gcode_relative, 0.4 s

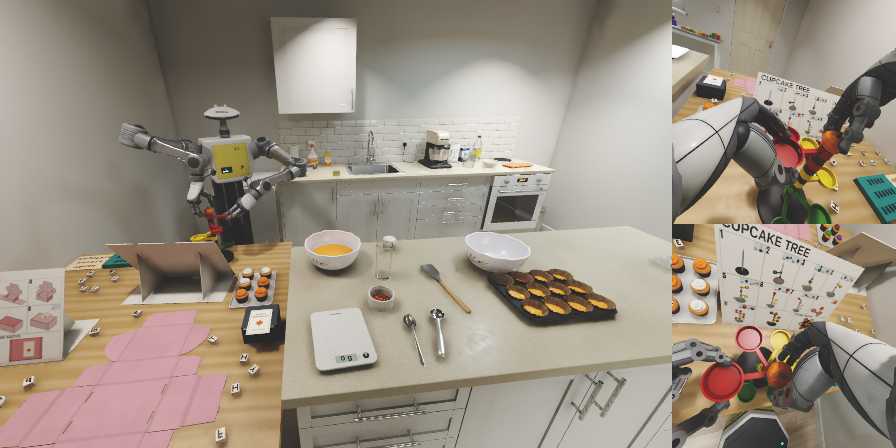R 612 -279 283, -20 40 -89, 39 -80 -45, 48, tips 13 19 134, 26 84 136, 7 83 135, -11 45 63. L 651 -197 252, -35 -74 -57, -90 43 -1, 48, tips 13 -17 134, 26 -79 135, 7 -83 135, -11 -47 60. Base. Camera 2029 -486 779, -75 51 -41, 57 82 -1

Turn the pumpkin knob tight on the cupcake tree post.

T1 G91 G1 X1.0 Y1.9 Z0.0 A0.0 B-0.1 C48.8 S49.5
T1 M100 (index) -0.5 -1.0 0.0
T1 M100 (middle) 0.1 -1.5 0.0
T1 M100 (ring) 0.0 -1.6 4.6
T2 G91 G1 X0.0 Y0.0 Z0.0 A0.0 B0.0 C0.0 S33.3
T2 M100 (thumb) 1.0 -0.8 0.7
